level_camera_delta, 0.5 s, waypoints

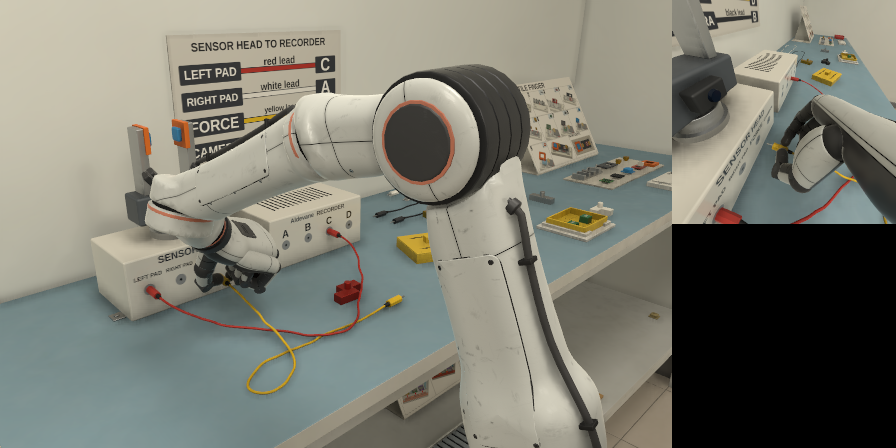R -198 445 903, -33 87 38, 75 0 66, 0, tips 26 50 155, 26 78 157, 9 63 91, -14 60 81, -31 59 74. Base. Camera 488, 0 35 94, 100 1 0

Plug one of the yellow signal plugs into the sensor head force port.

R491501515497498498500t500503499i501496498m500500500r500500500l501500500 B500500500
